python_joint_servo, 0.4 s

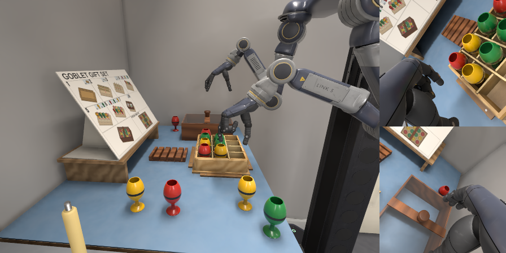R joints 28 12 -5 132 15 -108 -13, 383 -277 253, 0 0 -100, 100 0 0, 96, tips 15 -12 123, 21 106 124, 4 106 125, -13 107 122, -28 104 102. L joints -9 -17 -4 128 -6 -74 -5, 356 151 142, 4 13 -99, -96 27 0, 40, tips 15 -9 125, 15 -84 126, 7 -44 74, -10 -40 66, -22 -39 60. Torso joints 684. Base. Camera 440 719 364, 9 -95 -30, -100 -9 -1
right.servo_j([0.493, 0.218, -0.095, 2.296, 0.265, -1.893, -0.231])
right.gripper.move(0.096)
right.move_thumb(0.015, -0.012, 0.123)
right.move_index(0.021, 0.106, 0.124)
right.move_middle(0.004, 0.106, 0.125)
right.move_ring(-0.013, 0.107, 0.122)
right.move_little(-0.028, 0.104, 0.102)
left.servo_j([-0.165, -0.291, -0.071, 2.233, -0.109, -1.289, -0.094])
left.gripper.move(0.040)
left.move_thumb(0.015, -0.009, 0.125)
left.move_index(0.015, -0.084, 0.126)
left.move_middle(0.007, -0.044, 0.074)
left.move_ring(-0.010, -0.040, 0.066)
left.move_little(-0.022, -0.039, 0.060)
torso.move(0.684)
base.move(0.000, 0.000, 0.000)

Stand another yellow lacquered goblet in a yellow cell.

right.servo_j([0.492, 0.218, -0.096, 2.295, 0.264, -1.892, -0.230])
left.servo_j([-0.003, -0.382, 0.136, 2.288, -0.018, -1.255, -0.119])
left.move_index(0.015, -0.085, 0.126)
left.move_middle(0.007, -0.044, 0.075)
left.move_little(-0.021, -0.039, 0.060)
